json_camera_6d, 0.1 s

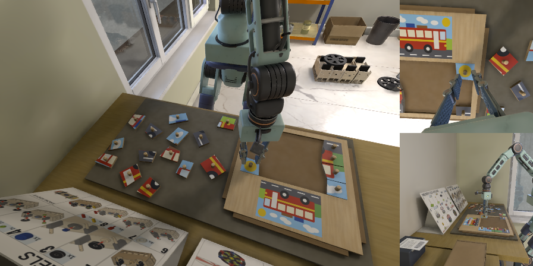R 158 76 575, 8 62 78, -100 3 8, 31. Base. Camera 576, -7 -62 -78
{"arm": {"position": [0.158, 0.076, 0.575], "rotation": [-0.028, 0.782, -0.622, -0.997, 0.027, 0.079], "gripper": 0.031}, "base": [0.000, 0.000, 0.000]}

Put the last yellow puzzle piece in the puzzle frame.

{"arm": {"position": [0.152, 0.052, 0.575], "rotation": [-0.132, 0.781, -0.611, -0.988, -0.055, 0.143], "gripper": 0.031}, "base": [0.000, 0.000, 0.000]}
